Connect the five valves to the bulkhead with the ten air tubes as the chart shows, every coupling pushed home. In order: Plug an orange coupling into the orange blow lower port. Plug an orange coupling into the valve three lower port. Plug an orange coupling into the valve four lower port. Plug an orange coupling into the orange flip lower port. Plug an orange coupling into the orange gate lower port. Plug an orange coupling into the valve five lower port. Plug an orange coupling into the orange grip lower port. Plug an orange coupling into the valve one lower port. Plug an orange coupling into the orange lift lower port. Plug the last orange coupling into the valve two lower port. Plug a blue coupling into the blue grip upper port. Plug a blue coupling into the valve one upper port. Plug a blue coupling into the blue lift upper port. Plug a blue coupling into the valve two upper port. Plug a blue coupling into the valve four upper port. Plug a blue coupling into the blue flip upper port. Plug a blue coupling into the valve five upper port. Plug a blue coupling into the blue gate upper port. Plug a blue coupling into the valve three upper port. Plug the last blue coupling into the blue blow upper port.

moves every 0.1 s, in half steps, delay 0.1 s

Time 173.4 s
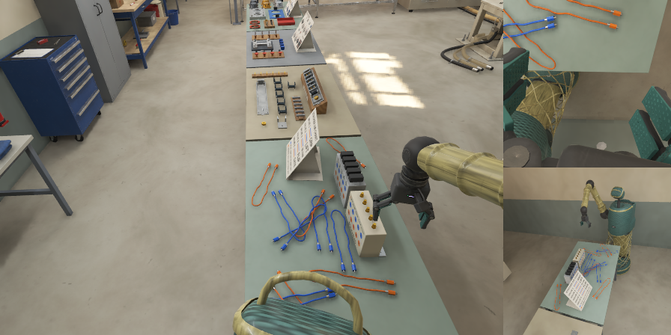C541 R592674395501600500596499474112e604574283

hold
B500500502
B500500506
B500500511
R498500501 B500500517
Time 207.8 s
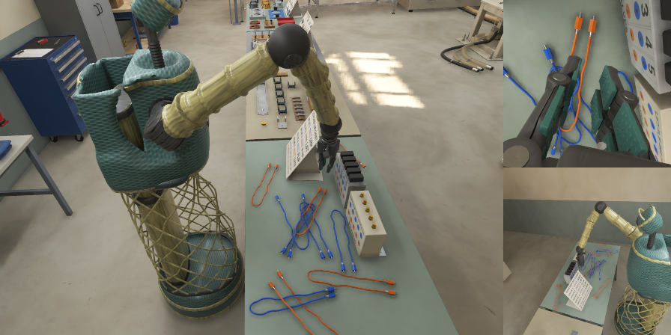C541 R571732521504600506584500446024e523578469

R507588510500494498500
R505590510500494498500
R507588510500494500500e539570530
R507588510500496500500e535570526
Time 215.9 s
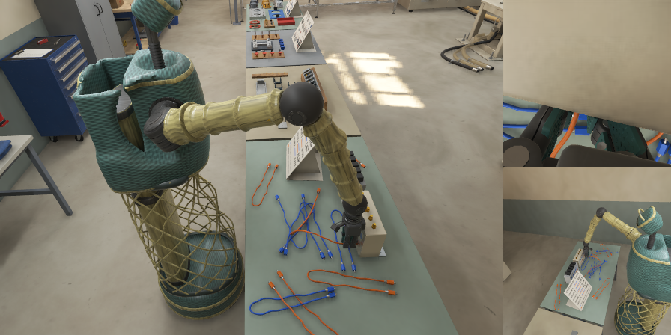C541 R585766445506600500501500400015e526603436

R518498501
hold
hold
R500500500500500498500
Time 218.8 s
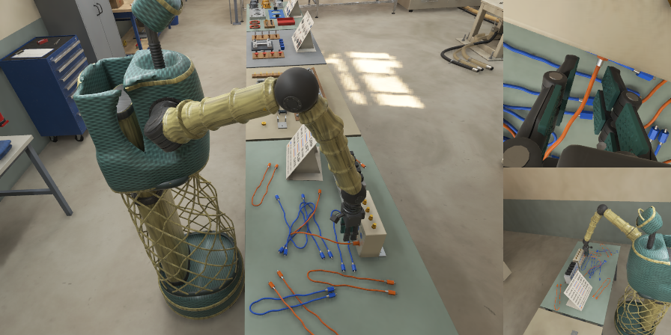C541 R582751450508600500514499401029e520589438

R482416587500450502500
R485430601500442502500e472458501
R486444613502438502500
R486456621502438502500
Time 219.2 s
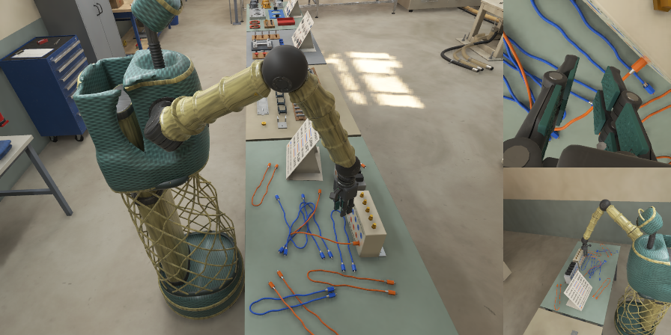C541 R578735471507600503553499415029e514578440

R486464627500440500500
R486468629500442500500
R486470629502444500500e511500527
R486472621502450500500e513504523
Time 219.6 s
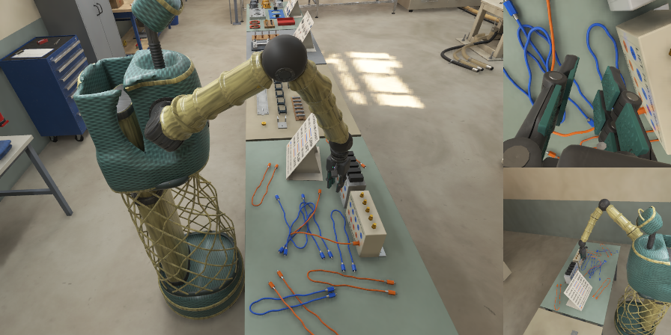C541 R575728499505600505584499446029e515575448

R487474605502458500500e513504529
R490480584502468502500e511504525
R493486558502478500500e507504514
R496492532502488500500e504504506
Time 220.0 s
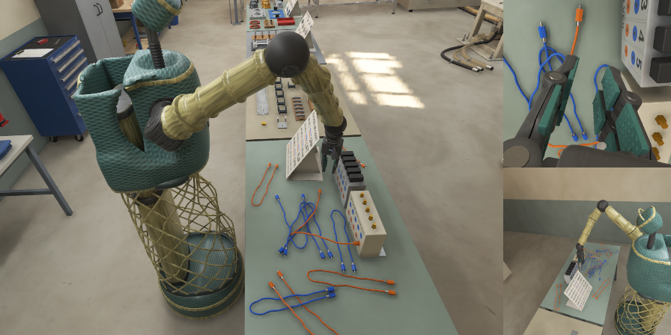C541 R572723517503600506595499468029e517576454

Re502504500
R500500500500500500500
hold
hold
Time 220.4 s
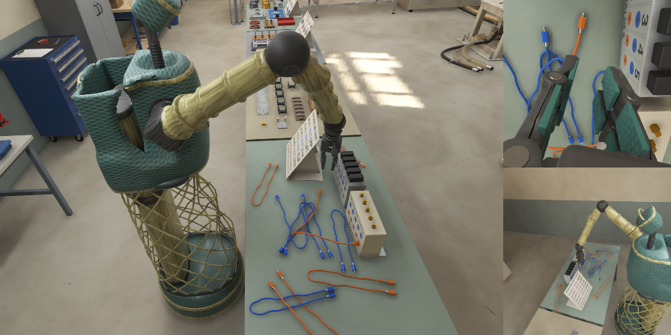C541 R572723519503600506596499470029e518576455

R498514504
R496532504500498500500
R496560508500496500500
R493582512500494500500e539548528
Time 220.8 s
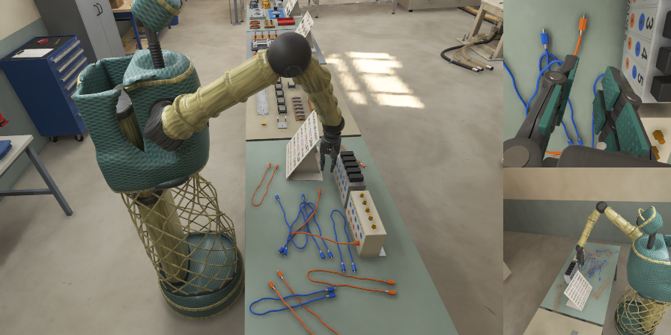C541 R572730520503600506596499472029e521579459

R491594516500492500500
R491598516500492500500
R491598516500494498500
R491598514500494498500
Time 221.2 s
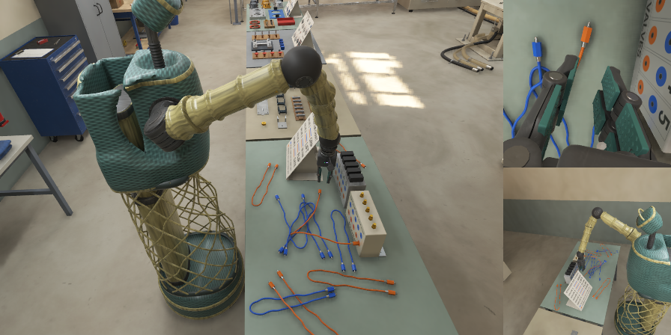C541 R570752523502600506597499477029e530592468

R491594512500494500500
R494588510e530564538
R496576504500498498500e524556533
R498560502e517544529
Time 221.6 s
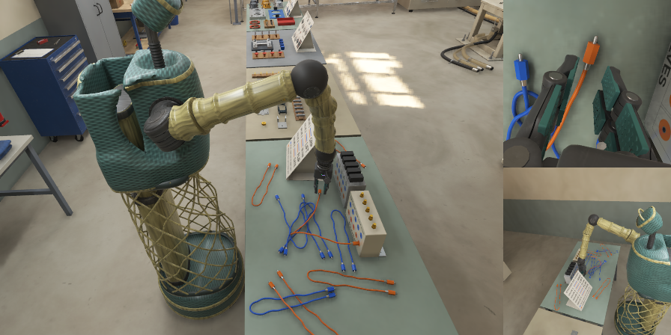C541 R569771525502600506598500480029e537606476

R498538502e511530523
R498522500e505516512
Re502504504
R500502500
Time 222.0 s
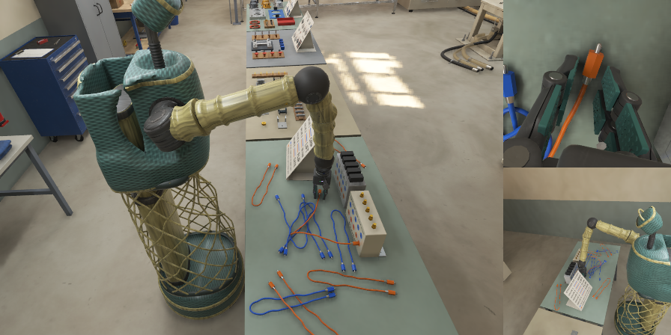C541 R568777525502600507598499480029e539610478

hold
hold
R500502500500500500471
hold
hold
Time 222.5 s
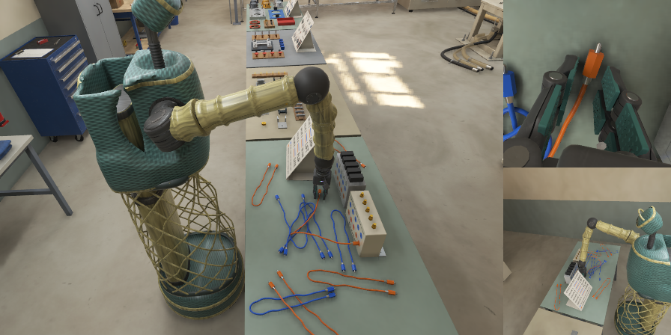C541 R568777525502600506598499480023e539611478

hold
hold
hold
R500492500
R500482500500504500500
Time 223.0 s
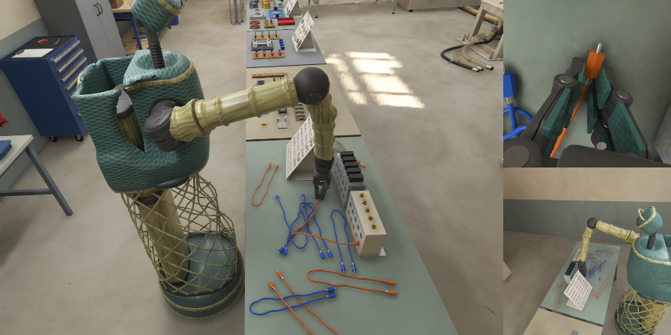C541 R569777525502600507598499480015e539610478

R498458498500512500500
R496434492500520500500
R495406488500534500500
R493388484500546500500
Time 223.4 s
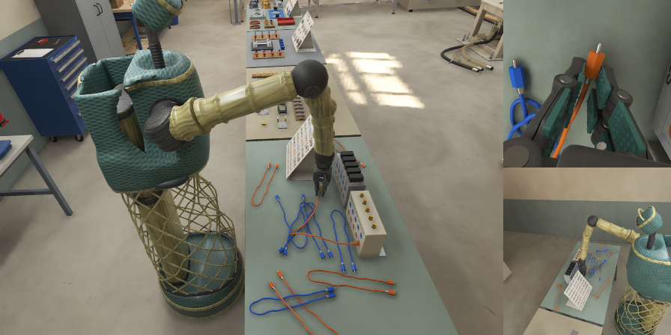C541 R568766523503600506595499469015e534597478

R495380482500554502500
R497386482500560502500
R507420488500562502500
R518462501500564502500
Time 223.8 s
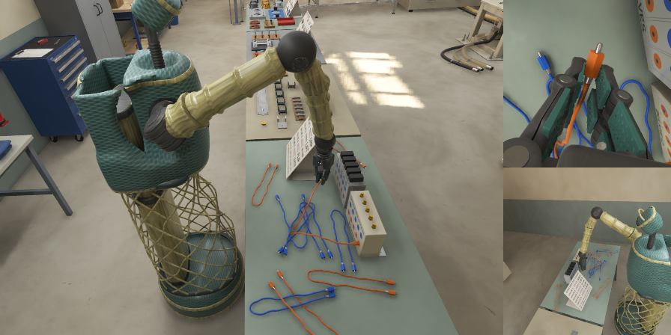C541 R567742519506600505574499433015e523577478

R533514520500566502500
R540550536498568502500
R540570546498566500500
R536572548500558498500e527562593
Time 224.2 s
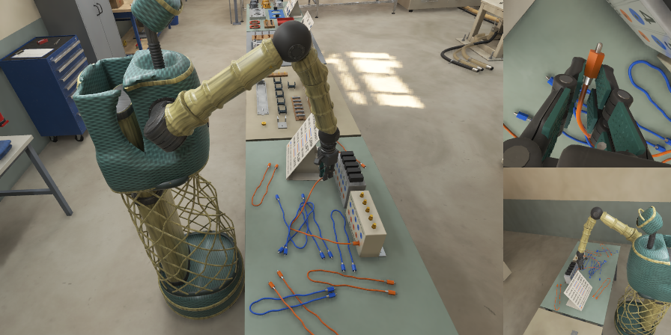C541 R574746524506600501533499405015e526583496

R524566541500544498500e524562571
R519562529500532498500
R513554515500518498500
R508544506
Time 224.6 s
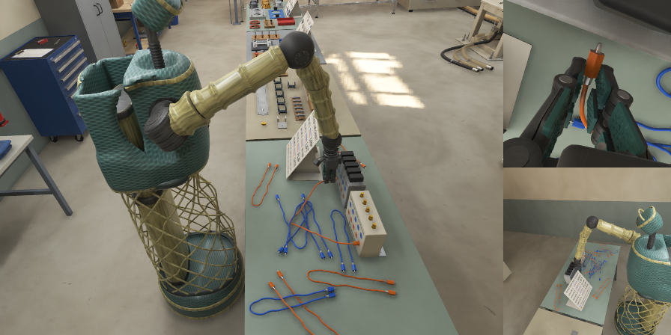C541 R580761532507600499503499400015e531596508

R504526502
R502512500
R500506500
hold
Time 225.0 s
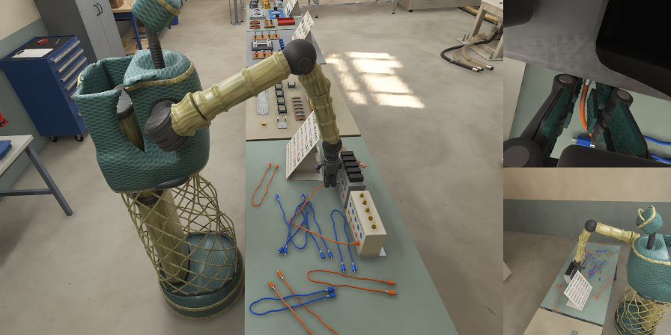C541 R581766532507600499502499400015e532600509

hold
hold
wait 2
R500498498
hold
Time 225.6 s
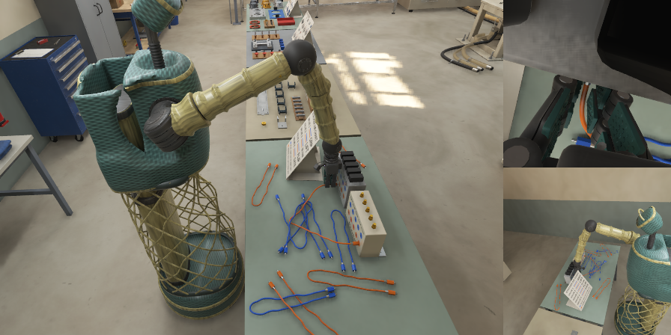C541 R581766532507600499502499400015e532599509

hold
R498500500
hold
hold
hold
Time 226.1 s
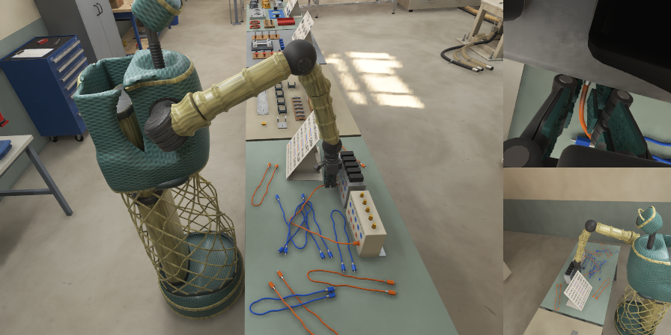C541 R581766532507600499502499400015e532599509

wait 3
R498500504
R498502506
R504502504
R508500500
R510498500
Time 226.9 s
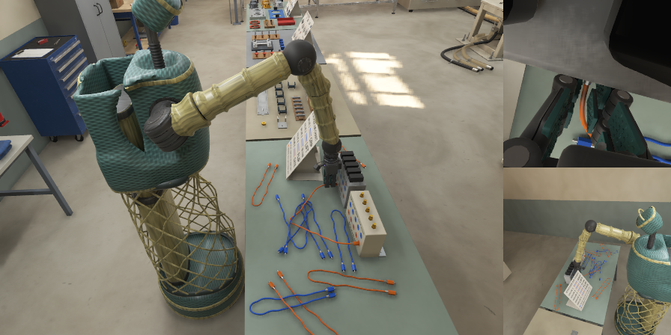C541 R581766533507600499502499400015e533600509

R512498501
R512500501
R514500501
R516500501
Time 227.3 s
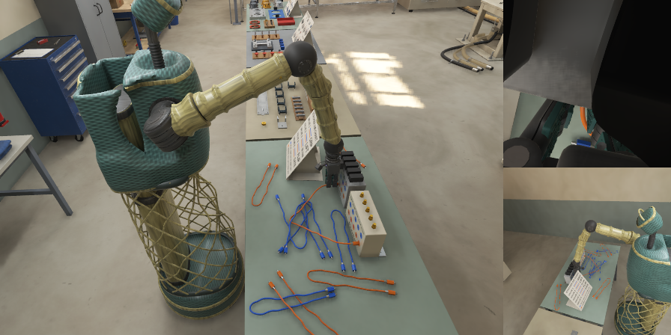C541 R583766533507600499502499400015e533601508

R516500501
R514500501
R510500500
hold
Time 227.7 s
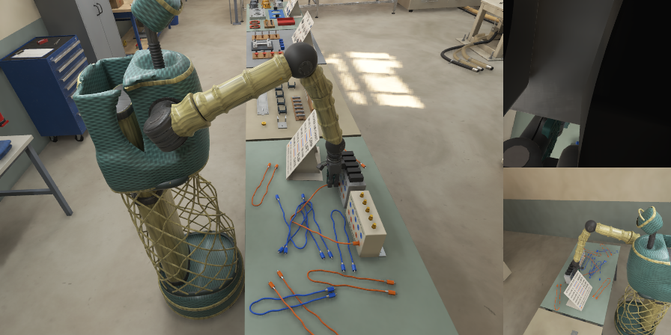C541 R584766533506600499502499400015e533601507

hold
R502500500
R496500500
hold
R496500500
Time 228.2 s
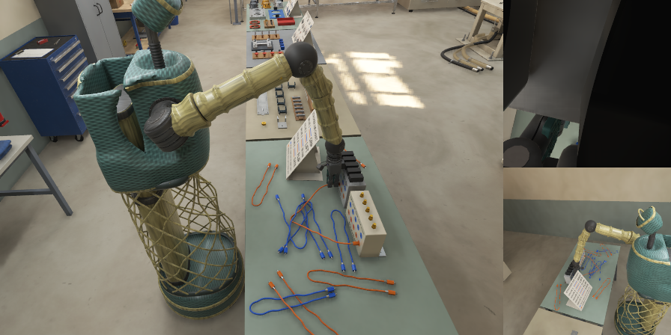C541 R584766533507600499502499400015e533601508

hold
hold
R500498500
hold
hold
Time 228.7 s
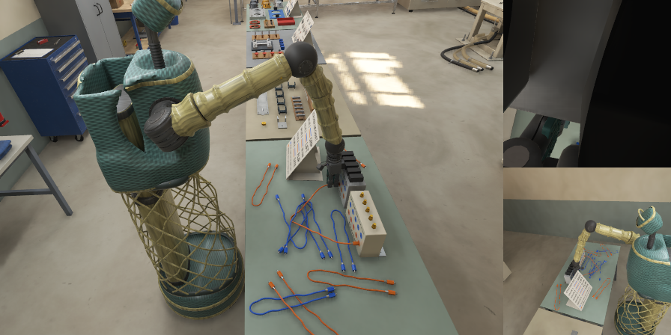C541 R584766533507600499502499400015e533601508

hold
R498500500500500498514
R498500500500500498513
hold
hold
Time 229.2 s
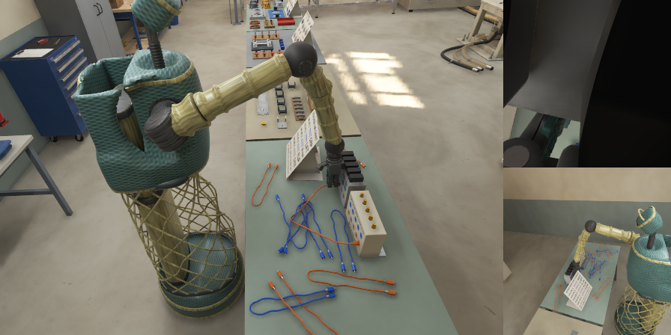C541 R584766533508600499502499400015e533601508

hold
hold
hold
hold
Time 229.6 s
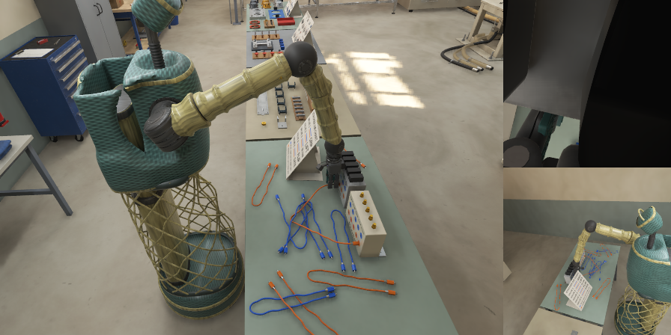C541 R584766533508600499502499400028e533601508

R500496500
R496490500500500502500
R488478501
R480460501500494500500
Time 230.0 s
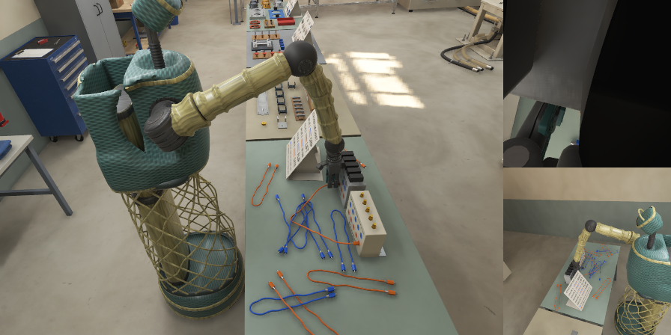C541 R583764533507600499502499400028e532599508

R468440504500486500500
R452420506500476500500
R435412509500466500500
R425410512500456502500
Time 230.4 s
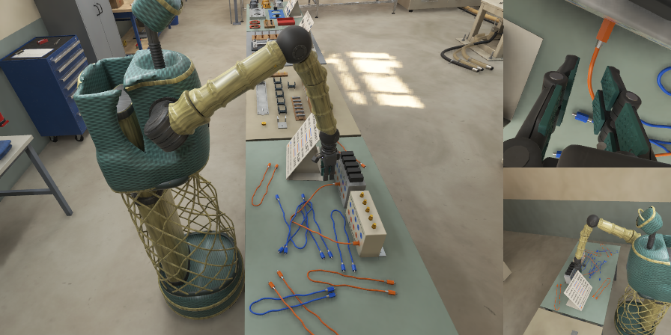C541 R573748534508600501519499402028e524583505

R417416522500450502500
R414426532500448502500
R410436546500448502500
R407444559500450502500e456448500
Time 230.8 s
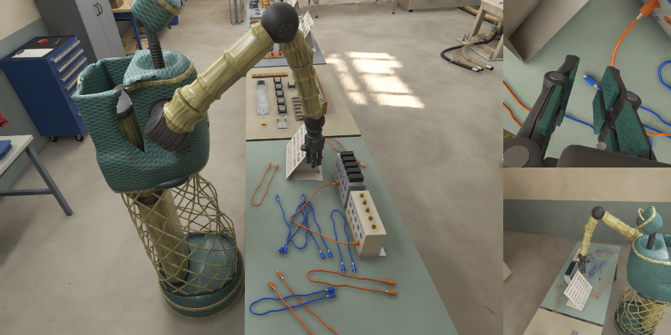C541 R554732540507600503554499416028e513566503

R406452569500452502500e460456508
R406456573500452502500e461462514
R408458578500454502500e461466518
R410458580500458502500e463470520
